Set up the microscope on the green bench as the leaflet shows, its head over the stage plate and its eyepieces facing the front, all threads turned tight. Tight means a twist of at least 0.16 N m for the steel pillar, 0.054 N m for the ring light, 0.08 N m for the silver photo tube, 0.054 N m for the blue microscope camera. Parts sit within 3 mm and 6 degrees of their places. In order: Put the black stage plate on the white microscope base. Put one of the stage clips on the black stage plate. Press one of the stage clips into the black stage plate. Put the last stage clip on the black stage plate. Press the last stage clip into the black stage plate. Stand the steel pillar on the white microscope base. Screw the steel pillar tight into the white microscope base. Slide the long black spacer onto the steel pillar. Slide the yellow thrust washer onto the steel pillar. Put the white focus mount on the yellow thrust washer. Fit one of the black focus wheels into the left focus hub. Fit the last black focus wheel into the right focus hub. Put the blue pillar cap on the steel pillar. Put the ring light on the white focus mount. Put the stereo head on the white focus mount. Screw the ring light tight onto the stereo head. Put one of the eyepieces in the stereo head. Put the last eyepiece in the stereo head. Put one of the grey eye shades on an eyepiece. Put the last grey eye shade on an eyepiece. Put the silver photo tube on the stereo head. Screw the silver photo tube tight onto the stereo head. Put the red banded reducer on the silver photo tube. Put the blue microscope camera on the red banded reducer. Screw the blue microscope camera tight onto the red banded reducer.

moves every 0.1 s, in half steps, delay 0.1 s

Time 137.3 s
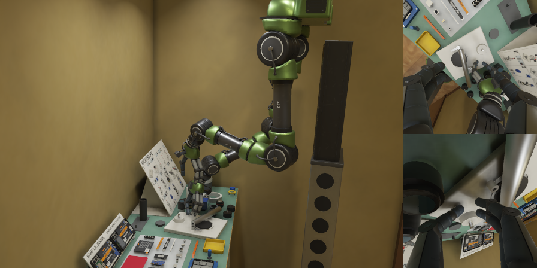C513 R495693656482585450563471428020t500481645i512518646m488518646e589598686 L495643636499600499438500579090t500554645i512447647m488447647e580598578

L504500480
Rt500482504
hold
hold
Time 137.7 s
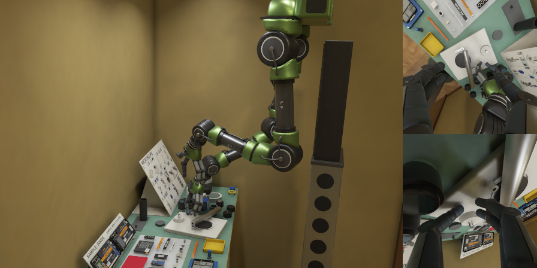C513 R495693656482585450563471428020t500481645i512518646m488518646e589598686 L496643633499600499438500579090t500554645i512447647m488447647e581598577

L488500492
L475500484
L465500484
L463500491
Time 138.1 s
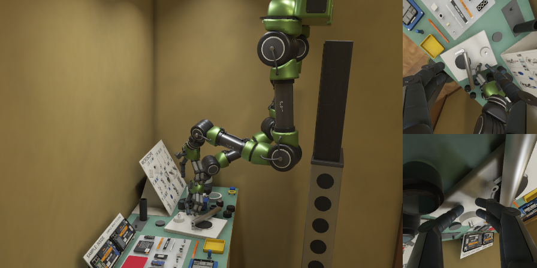C513 R495693656482585450563471428020t500480645i512518646m488518646e589598686 L492643631499600499438500579090t500554645i512447647m488447647e580598579

L463500504
L466500515
Rt500483504 L476500524
L487500532
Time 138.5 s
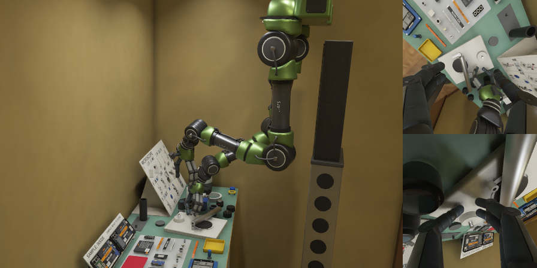C513 R495693656482585450563471428020t500481645i512518646m488518646e589598686 L487643632499600499438500579090t500554645i512447647m488447647e575599581

L499500533
L508500529
L518500524
L524502517
